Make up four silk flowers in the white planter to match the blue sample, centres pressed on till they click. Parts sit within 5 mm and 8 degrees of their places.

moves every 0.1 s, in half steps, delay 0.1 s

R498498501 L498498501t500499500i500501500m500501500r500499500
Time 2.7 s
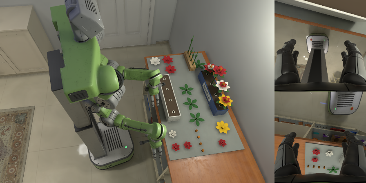C557 R528791338500600500468500595126t518426647i518574647m482574647r482426647e462753369 L530791426500600500532500405126t518574647i518426647m482426647r482574647e459743451

R494498478491502501500t500506500i500494500m500494500r500506500 L511498514505498492500t500494500i500506500m500506500r500494500
R487496445478508502500t500512500i500489500m500489500r500511500e499498503 L534496536511494484500t500488500i500512500m500512500r500488500
R481490415467512504500t500511500i500489500m500489500r500511500e501496502 L556490557519490474500t500489500i500511500m500511500r500489500
R475484398458514505500t500509499i500490499m500490499r500510499 L573482573525488464500t500491500i500511500m500511500r500489500
R470474387452516506500t500506500i500489500m500489500r500511500 L583472583527488456500t500494500i500511500m500511500r500489500
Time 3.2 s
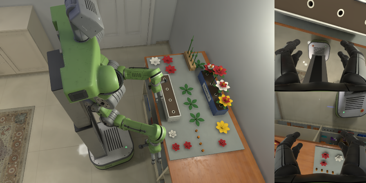C557 R526790324497599483474516595108t518438647i518562647m482562647r482438647e463752369 L540789435513599510537505407107t518562647i518438647m482438647r482562647e460744452

R466464380448516506500t500505500i500489500m500489500r500511500 L588462587527488453500t500495500i500511500m500511500r500489500
R464452379445516506500t500505500i500488500m500488500r500512500 L590448586528488450500t500495500i500511500m500511500r500489500
R461442383443514507500t500507500i500489500m500489500r500511500 L588438582527490448500t500493500i500511500m500511500r500489500
R461430390443512507500t500508500i500489500m500489500r500511500 L584426575525492445500t500492500i500511500m500511500r500489500
R458422397443512507500t500508500i500488500m500488500r500512500 L580416569524494443500t500492500i500511500m500511500r500489500
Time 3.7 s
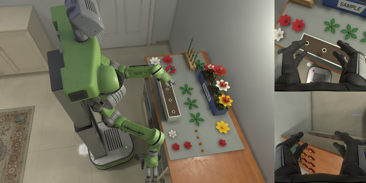C557 R517778292487580442484556581081t518448647i518545647m482545647r482455647e465755368 L565777458550579535549507413081t518552647i518455647m482455647r482545647e461747453

R459414403443510507500t500509500i500488500m500488500r500512500 L573406561524498443500t500492500i500512500m500512500r500488500
R461406409441508508500t500509500i500488500m500488500r500512500 L568398554524502440500t500491500i500512500m500512500r500488500
R463398417441504510500t500509500i500495500m500495500r500505500 L563390541522508440500t500491500i500512500m500512500r500488500
R466390425442502512500t500511500i500495500m500495500r500505500 L557384531522512440500t500489500i500512500m500512500r500488500
R472382435440498513500i500499500m500499500r500501500 L548380517520516441500t500488500i500506500m500506500r500494500
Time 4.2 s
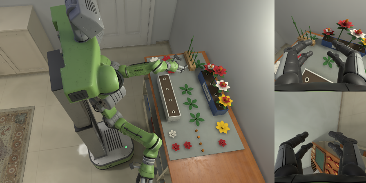C557 R508756268479546414484585550054t518461647i518531647m482531647r482469647e466757368 L583753471578542546551499414053t518539647i518471647m482471647r482529647e462750455

R478378445438496514500t500508499i500485497m500485497r500515497 L538382505521522443500t500487500i500505500m500505500r500495500
R487376456440492518500t500502500i500499500m500499500r500501500 L527384490520528445500t500497499i500503499m500503499r500497499
R495376465443488521500t500505499i500495499m500495499r500505499 L517390478521532450500t500492497i500515495m500515495r500485495
R509380476445482525500t500502500i500506501m500506501r500494501 L509402469521536457500t500496500i500501500m500501500r500499500
R519390486448478530500 L501414467521538461500t500494499i500506498m500506498r500494498
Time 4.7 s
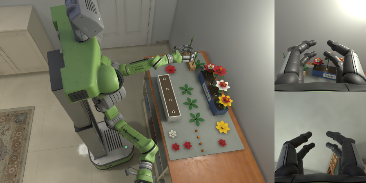C557 R504719253482489402467594495036t518472646i518524646m482524646r482476646e468758367 L595719469596488527527496404023t518524645i518485645m482485645r482515645e462753457

R522416494459480525500 L495440473517532471500t500488497i500514495m500514495r500486495
R518452498474486518500 L492468486513522483500t500500501i500495501m500495501r500505501
R514474501485490514500 L492482498508512490500t500503502
R513482502488492512500 L495486503506508491500e486426504
R511482503490492511500 L493488500505510492500e483396503
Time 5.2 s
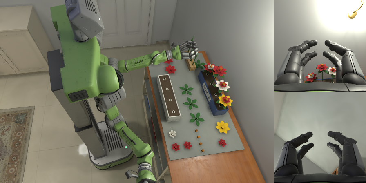C557 R510703252500462408453582466040t518472646i518528647m482528647r482472647e469759366 L594707464595469505506505400022t518520646i518482646m482482646r482518646e460746459

R510482501490492511500 L487486498506510494500e483408503
R510480501490492511500 L488484496506510494500
R519480500491488515500 L490484499509512495500e499474506
R538482500487480529500 L484490508516520495500e497484511
R555492502487474541500 L475500517522528498500e496490517
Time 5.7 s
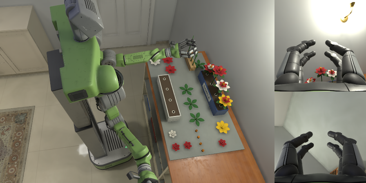C557 R516698252514455412447572455040t518472646i518528647m482528647r482472647e469759366 L592703464593464493497512401026t518521647i518479646m482479646r482521646e457729460

R558510502493472542500 L471518525522528505500e494496518
R552524501497472542500 L468530529521526511500e496500517
R545544501506474541500 L464540534521524515500e496504517
R540562497516476542500e493404519 L461550540521520520500e496510517
R534582494524480544500e497414511 L455564546521518527500e493516516
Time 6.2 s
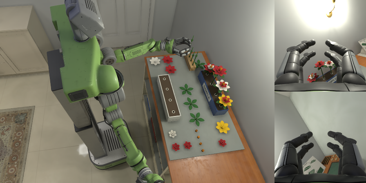C557 R531705252549465420437548440040t518472646i518528647m482528647r482472647e468746369 L584711470590476465472529408026t518521647i518479646m482479646r482521646e455728464

R520604487533484546500e500424504 L448578553520518537500e493524519
R502616487540490546500e502444499 L441588560521514541500e495530519
R479622485543498544500e504474495 L435596566518510545500e494526518
R456620485545508543500e503490493 L430592569516506544500e493510516
R436616488546516540500e503498493 L422588569514504545500e492500514
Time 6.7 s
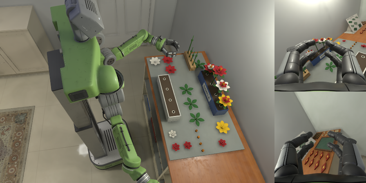C557 R533735248561514422425539447040t518472646i518528647m482528647r482472647e468731369 L569735485587515453451530418026t518521647i518479646m482479646r482521646e453734469

R419606491545524538500 L418584569512500547500e492504514
R407596494544530537500 L415580568512498547500
R397584500540534534500 L412576568511496545500
R389574507537538534500 L407574566508492544500e492500510
R386562513533540531500 L405566563508492544500e492504510
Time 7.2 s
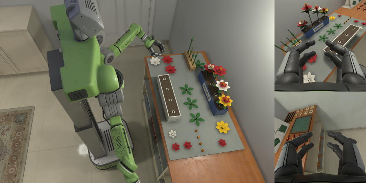C557 R509763247531559425405525481040t518472646i518528647m482528647r482472647e469729368 L546759503574553457443515420026t518521647i518479646m482479646r482521646e451734472

R384548517529542529500 L404558559507490542500
R395534520526538527500 L410548553507490538500
R414520520519532523500 L421538544505492532500e495500508
R439512516512524516500 L444526532505494523500e498508508
R472506508505512509500 L474512516
